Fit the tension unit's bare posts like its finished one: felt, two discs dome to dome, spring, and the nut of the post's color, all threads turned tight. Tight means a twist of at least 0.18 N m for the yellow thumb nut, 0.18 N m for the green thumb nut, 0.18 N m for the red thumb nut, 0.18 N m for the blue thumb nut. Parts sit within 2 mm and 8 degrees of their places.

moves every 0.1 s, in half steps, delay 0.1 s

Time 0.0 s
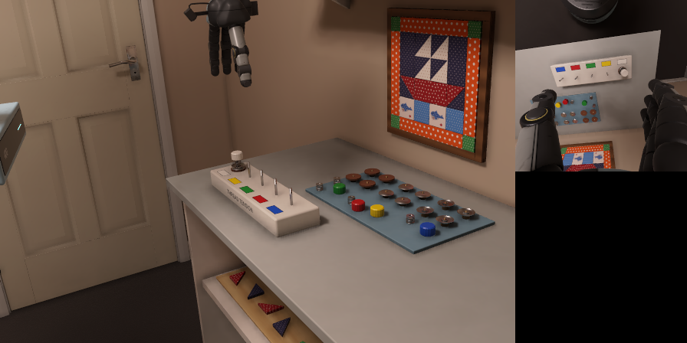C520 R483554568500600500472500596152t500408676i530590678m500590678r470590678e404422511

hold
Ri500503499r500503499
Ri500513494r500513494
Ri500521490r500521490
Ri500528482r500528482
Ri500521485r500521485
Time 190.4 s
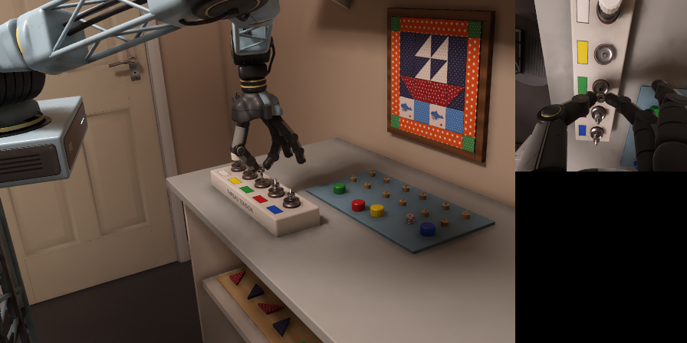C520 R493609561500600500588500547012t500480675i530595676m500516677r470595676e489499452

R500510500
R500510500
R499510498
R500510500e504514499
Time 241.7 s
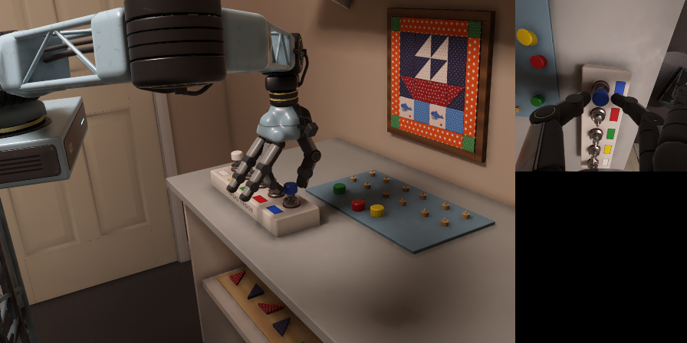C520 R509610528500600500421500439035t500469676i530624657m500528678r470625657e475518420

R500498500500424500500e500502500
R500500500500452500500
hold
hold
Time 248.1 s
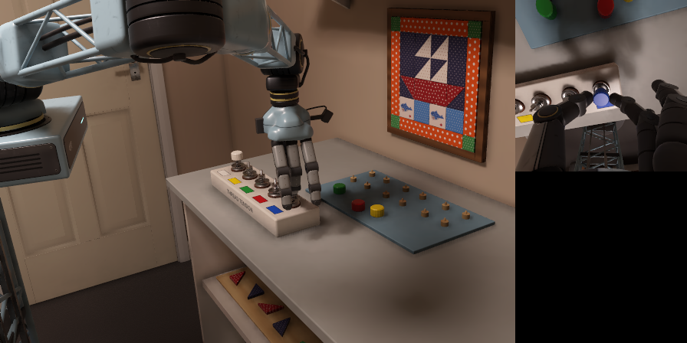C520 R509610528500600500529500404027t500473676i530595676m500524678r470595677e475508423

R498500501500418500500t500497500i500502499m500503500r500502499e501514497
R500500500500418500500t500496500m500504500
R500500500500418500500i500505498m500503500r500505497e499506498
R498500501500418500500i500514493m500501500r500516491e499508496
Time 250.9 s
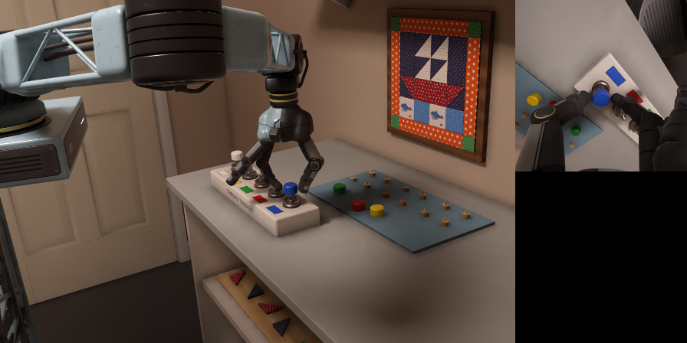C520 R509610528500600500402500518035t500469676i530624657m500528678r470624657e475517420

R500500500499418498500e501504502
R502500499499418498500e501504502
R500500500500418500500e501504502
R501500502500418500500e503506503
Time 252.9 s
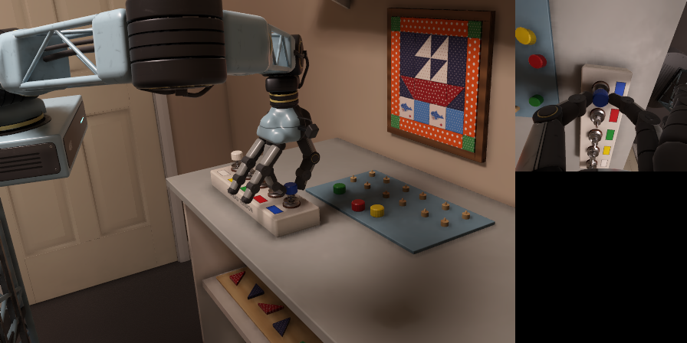C520 R509611528500600500407500464023t500475676i530619661m500521677r470619661e475517420

R498498501500582500500i500492506m500473488r500492506e501500502
R498498501500582500500t500519493i500492506r500492505
R498498501500582500500i500492505r500492505e500498500
R498498501500582500500i500492505r500492505e501500502
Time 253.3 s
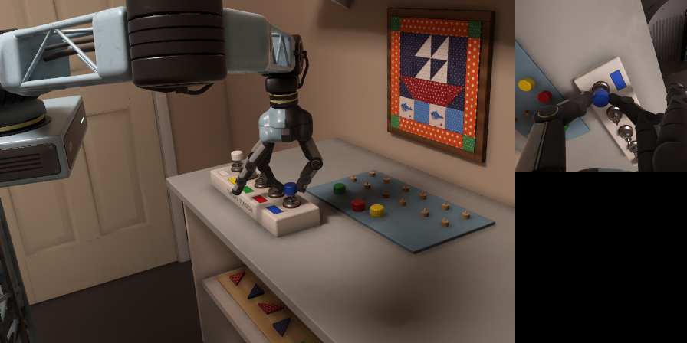C520 R509611528500600500403500524022t500476675i530611668m500522677r470610668e475517421

R500498500500582500500i500493504r500492505
R500498500500582500500i500492504r500492505e501496502
R500498500500584500500r500491504
R500498500502584499500i500494503r500493503e497496497
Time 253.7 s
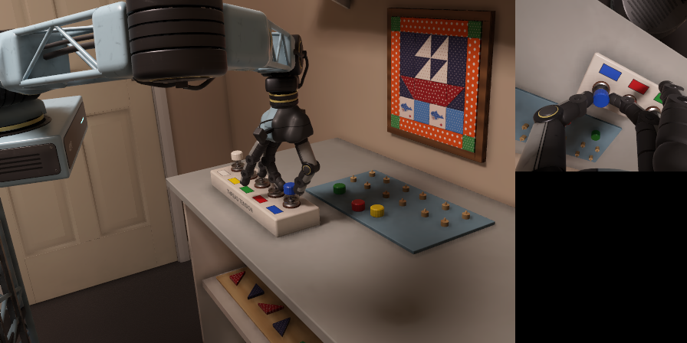C520 R509611528500600500434500575022t500476675i530602673m500522677r470601673e475516421

R500498500500582500500i500494503r500495502e500500500
R500498500500582500500
R500498500500582500500e501496504
R500498500500582500500
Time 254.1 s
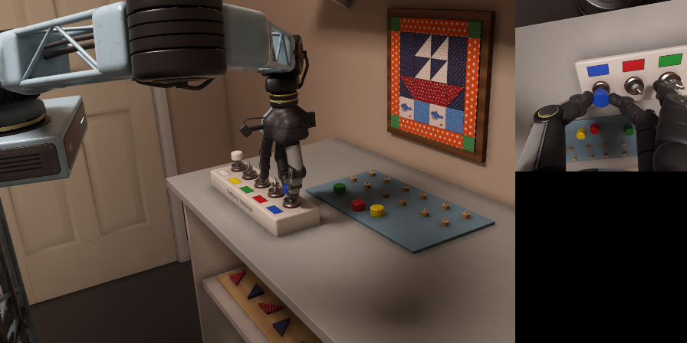C520 R509611528500600500489500599022t500476675i530595676m500522677r470595676e475515421

R500498500500582500500e501498502
R500498500500582500500
R500498500500582500500e500498500
R500498500500584500500
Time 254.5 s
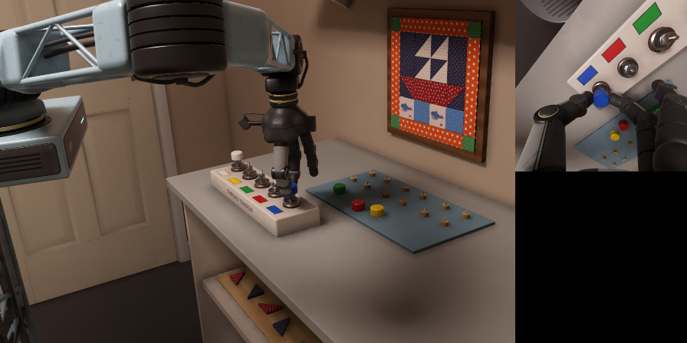C520 R509611528500600500540500592022t500476675i530595676m500522677r470595676e475514421

R500498500500584500500e500496500
R500498500500582500500
R500498500500582500500e497492499
R499498498500582500500e498496501
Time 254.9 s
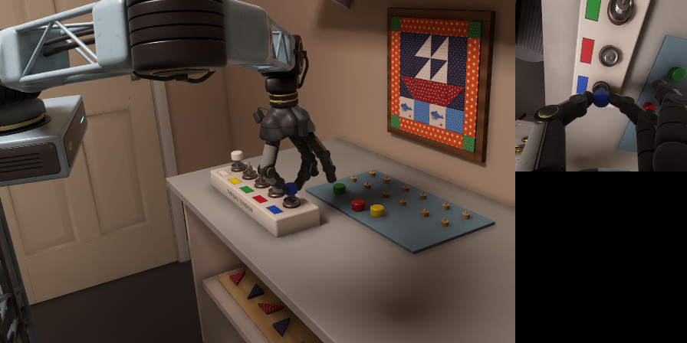C520 R509611529500600500589500545022t500476675i530595676m500522678r470595676e475513422

R499498498500582500500e499500498
R499498498500582500500
R499498498500584500500e498488501
R499498498500580500500e498494501
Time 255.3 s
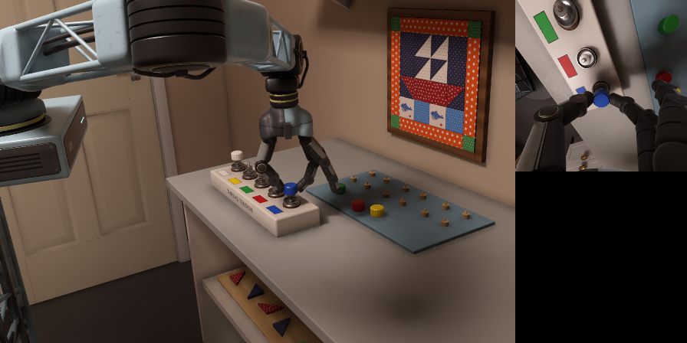C520 R509611529500600500599500487022t500476675i530595676m500522678r470595676e475511422

R499496498500566500500
R499498498500552500500e501498502
R499498498500544500500
R499498498500542500500
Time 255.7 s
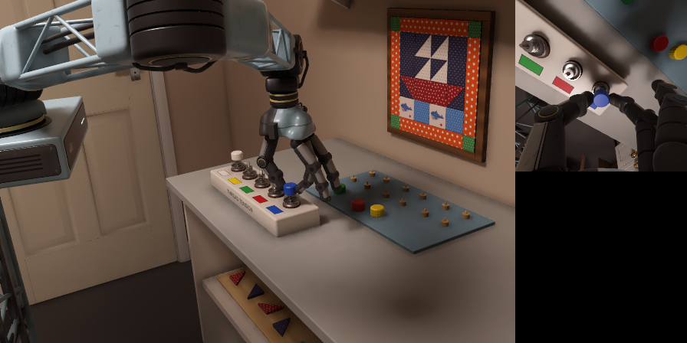C520 R509611529500600500583500444022t500476675i530595676m500522678r470595676e475511422

R499498498500542500500e498492501
R499498498500542500500
R499498498500542500500e499500498
R499498498500542500500
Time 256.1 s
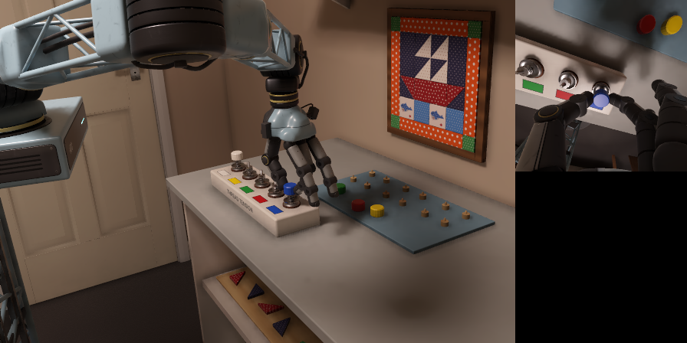C520 R509611528500600500562500422022t500476676i530595676m500522678r470595676e475510423

R499498498501542502500
R499498498500540500500e500498500
R499498498500530500500
R499498498500520500500
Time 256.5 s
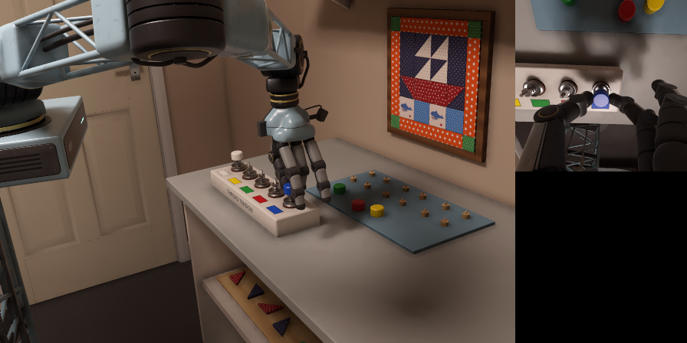C520 R509611528500600500537500407023t500476676i530595676m500522678r470595676e475509423

R500498500500516500500
R500500500500498500500
hold
hold
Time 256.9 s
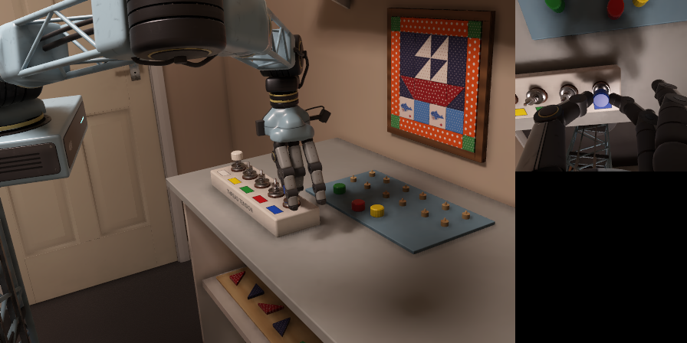C520 R509611528500600500534500406023t500476676i530595676m500522677r470595676e475509423

R500500500500500500500
hold
Rt500513495m500480492
R500498500t500504499m500494498
R500496500t500499500m500501500
hold
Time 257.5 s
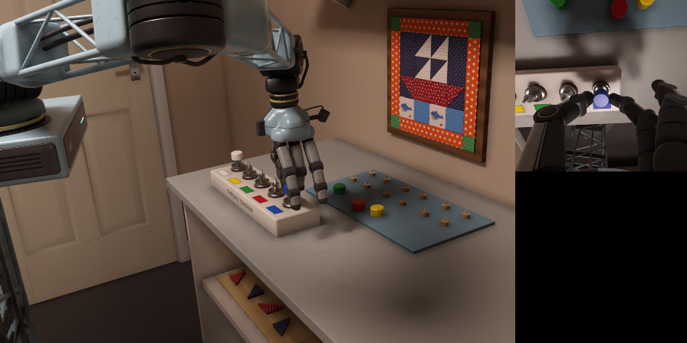C520 R509611528500600500535500406025t500475676i530595676m500523678r470595676e475508423

Rt500499500
Rm500500499
Rt500497500m500503500
R500496500t500493500i500511494m500507500r500511494
R500488500t500491499i500517491m500508500r500520489e497498497
R503474501500498500500t500494499i500523485m500506500r500520488e497494497
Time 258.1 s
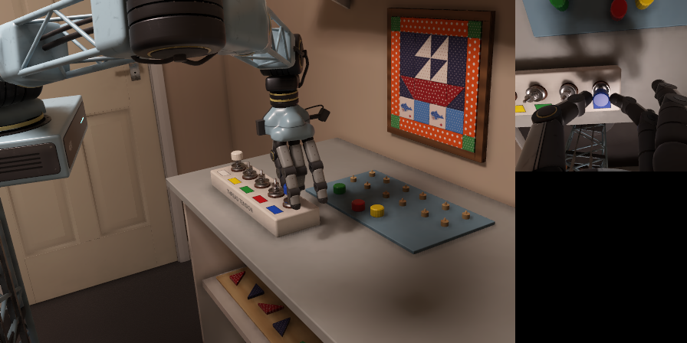C520 R509610528500600500534500406034t500470676i530599674m500528678r470599674e475508423

R513464502500490500500t500497500i500517488r500518488e499490503
R539468507500472500500i500513490r500512491e505490509
R560480513500454500500i500509493r500509493e516504520
R565488515500442500500e521514524
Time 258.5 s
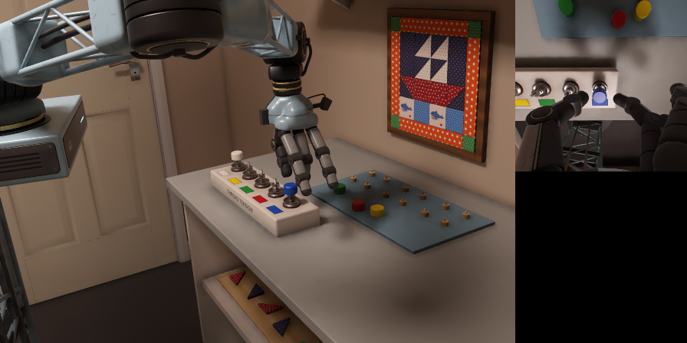C520 R514604529500600500547500412043t500465676i530621660m500532678r470621660e476507425

R562494512500436500500e521518524
R559498511500434500500e521522524
R557502511500432500500r500501499e518518521
R557500511499432498500e520518525
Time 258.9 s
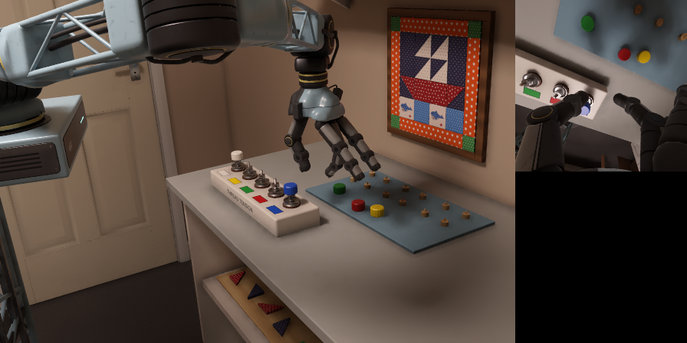C520 R528603532499600500582501443043t500465676i530624657m500532678r470624658e481511430

R559502511499434498500e520518527
R564508513499436498500e524526532
R564520513499442498500e525530534
R551538512501458497500
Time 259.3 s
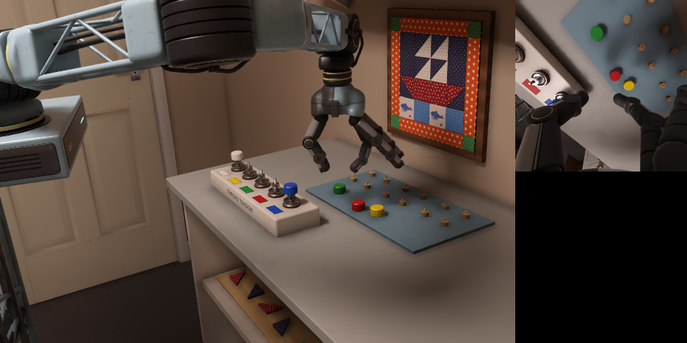C520 R541604534499600500599501487043t500465676i530624657m500532678r470624657e486516436

R532552506501476497500
R516552503
R504544501e506528506
R500530500
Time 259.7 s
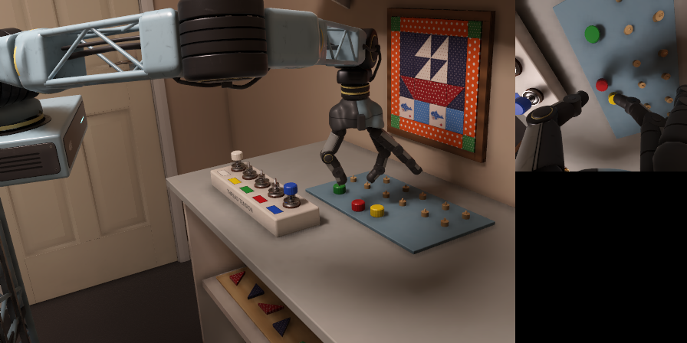C520 R547614536500600500600500503043t500466676i530624657m500532678r470624657e488522439

R497520499500500500500
R497512499
R500508500
hold
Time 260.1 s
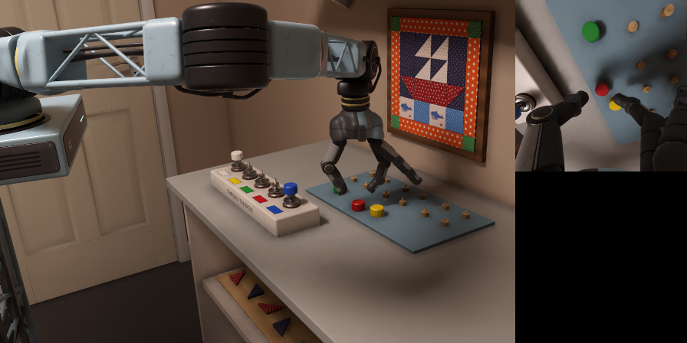C520 R547618536500600500600500503043t500466676i530624657m500532678r470624657e488524439

hold
hold
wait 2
R503516501
R503530501
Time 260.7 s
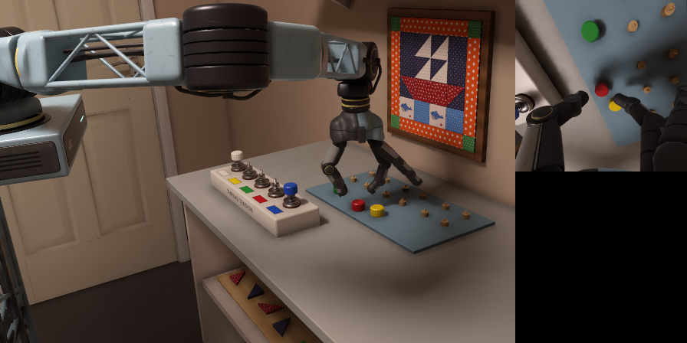C520 R547618536500600500600500503043t500466676i530624657m500532678r470624657e488525439

R502536499e504526505
R502528499
R500520500
R500514500
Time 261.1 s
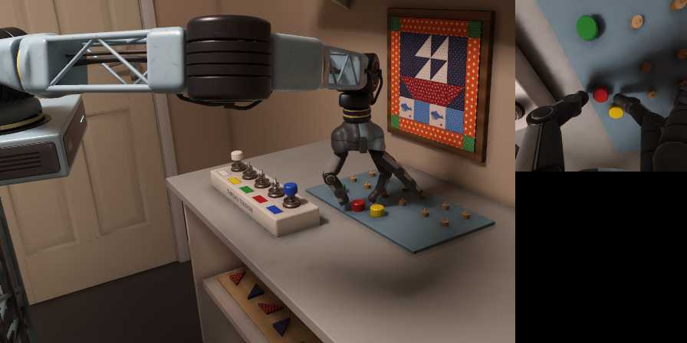C520 R547625536500600500600500503043t500466676i530624657m500532678r470624657e489529440

R500508500
R500504500
hold
hold
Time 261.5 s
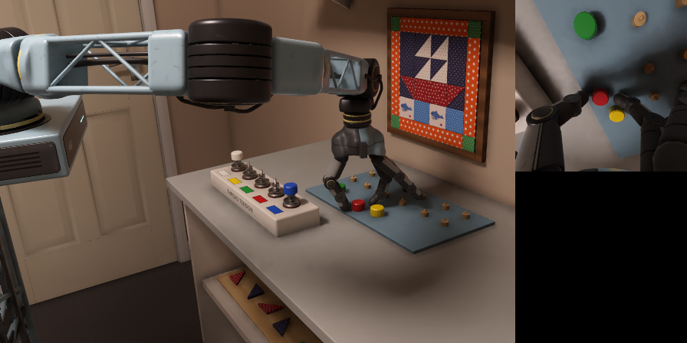C520 R547627536500600500600500503043t500466676i530624657m500532678r470624657e489529440

R500500500
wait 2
Rt500504500m500497500
Rt500505500m500496500
Rt500505500
Rt500505500m500496500
Rt500505500m500496500
